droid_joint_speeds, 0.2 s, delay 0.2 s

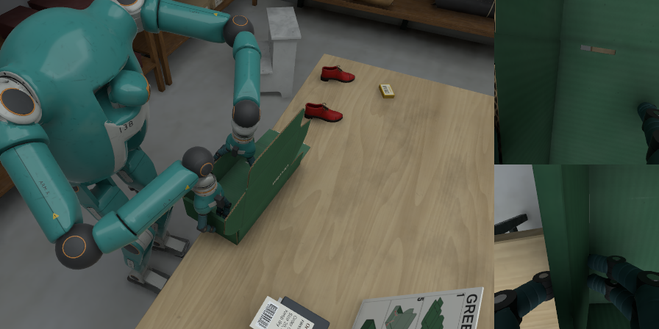R joints 54 41 -43 107 54 -103 -16, 452 -158 832, 12 -4 -99, 24 97 -1, 17, tips 0 -17 144, 12 18 145, -12 17 146. L joints 86 35 -81 88 -90 82 61, 434 46 830, -15 1 -99, 98 -16 -15, 126, tips 0 73 146, 12 -74 147, -12 -74 146. Torso joints 472. Base. Camera 721 -620 1674, -23 62 -75, 94 34 -1

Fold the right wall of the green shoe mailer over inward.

[0.00, -0.01, -0.01, -0.02, -0.01, 0.01, -0.01, 0.99, 0.000, -0.022, 0.009, 0.000, 0.014, 0.002, 0.000, 0.021, 0.005, 0.00, 0.00, 0.00, 0.00, 0.00, 0.00, 0.00, 0.00, 0.000, 0.000, 0.000, 0.000, 0.000, 0.000, 0.000, 0.000, 0.000, 0.000, 0.000, 0.000, 0.00]
